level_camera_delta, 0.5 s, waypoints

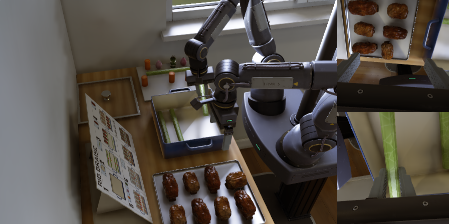R 144 945 1111, 18 98 1, -98 18 -3, 19. L 161 803 761, 0 100 0, -22 0 98, 110. Base. Camera 1946, 0 68 73, 100 0 0

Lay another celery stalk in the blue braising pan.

R534514442499479497495 L500500500500500500500 B500500500
